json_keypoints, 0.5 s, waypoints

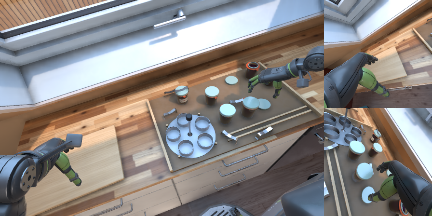R 393 -415 132, 2 -2 -100, 90 43 2, 82, tips 15 -2 124, 24 95 125, 6 95 125, -10 40 66, -22 40 59. L 463 336 306, 0 0 -100, -100 0 0, 96, tips 15 12 123, 21 -106 124, 4 -106 125, -13 -107 122, -28 -104 102. Base. Camera 149 156 720, 60 -23 -77, -53 -84 -16
{"right": {"points": [390.1, -413.4, 251.7, 346.9, -437.4, 131.0, 439.4, -393.4, 132.6], "thumb": [15.0, -2.0, 124.2], "index": [24.3, 95.5, 125.4], "middle": [6.4, 95.4, 125.4], "ring": [-9.7, 40.1, 65.9], "little": [-21.9, 39.7, 58.9]}, "left": {"points": [463.3, 335.8, 426.4, 404.9, 335.7, 306.6, 520.9, 335.8, 306.2], "thumb": [15.1, 12.0, 123.1], "index": [21.1, -105.6, 124.2], "middle": [4.0, -106.2, 125.3], "ring": [-12.5, -106.9, 121.5], "little": [-28.1, -104.4, 102.2]}, "base": [0.0, 0.0, 0.000]}

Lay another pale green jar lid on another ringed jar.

{"right": {"points": [387.2, -460.2, 202.1, 341.6, -483.2, 82.0, 434.1, -439.1, 82.2], "thumb": [15.1, -2.5, 124.2], "index": [24.3, 96.3, 125.3], "middle": [6.3, 95.3, 125.4], "ring": [-9.8, 39.9, 65.9], "little": [-21.3, 39.2, 59.4]}, "left": {"points": [463.6, 335.6, 426.4, 405.1, 335.6, 306.7, 521.1, 335.6, 306.2], "thumb": [15.0, 12.0, 123.1]}, "base": [0.1, 0.1, 0.000]}
